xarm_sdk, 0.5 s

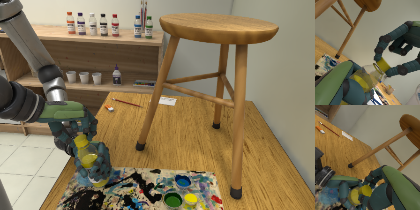R 488 38 180, 22 14 -97, 40 89 22, 20, tips 20 28 124, 24 63 125, 4 64 124, -10 43 56, -22 42 51. L 527 14 108, 51 -86 -2, -83 -49 -28, 4, tips 16 -32 122, 21 -56 124, 4 -45 122, -12 -52 120, -28 -66 109. Camera 810 -314 526, -29 83 -48, 93 35 4
right.set_servo_cartesian([487.8, 37.7, 180.2, 167.1, 7.8, 154.1])
right.set_gripper_position(180)
right.move_thumb(20.4, 28.2, 124.0)
right.move_index(24.2, 63.3, 125.0)
right.move_middle(3.5, 63.9, 124.3)
right.move_ring(-10.2, 43.4, 55.7)
right.move_little(-22.2, 42.4, 50.8)
left.set_servo_cartesian([527.0, 13.5, 107.9, -94.4, -73.6, -144.9])
left.set_gripper_position(33)
left.move_thumb(15.7, -31.6, 121.8)
left.move_index(21.3, -55.6, 123.7)
left.move_middle(4.0, -44.9, 121.6)
left.move_ring(-12.5, -51.8, 120.3)
left.move_little(-27.8, -65.8, 109.2)

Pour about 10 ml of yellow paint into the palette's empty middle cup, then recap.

right.set_servo_cartesian([490.4, 37.4, 179.5, 165.9, -6.0, 100.2])
right.set_gripper_position(49)
right.move_thumb(19.5, 67.3, 105.0)
right.move_index(20.3, 42.7, 117.1)
right.move_middle(5.5, 46.1, 115.1)
right.move_ring(-10.5, 42.8, 55.9)
right.move_little(-21.8, 42.4, 50.7)
left.set_servo_cartesian([525.7, 12.5, 109.2, -94.7, -73.2, -144.4])
left.set_gripper_position(0)
left.move_thumb(19.9, -60.6, 110.8)
left.move_index(20.1, -40.0, 118.2)
left.move_middle(4.4, -43.6, 121.1)
left.move_ring(-12.3, -50.3, 119.8)
left.move_little(-28.1, -64.1, 109.2)
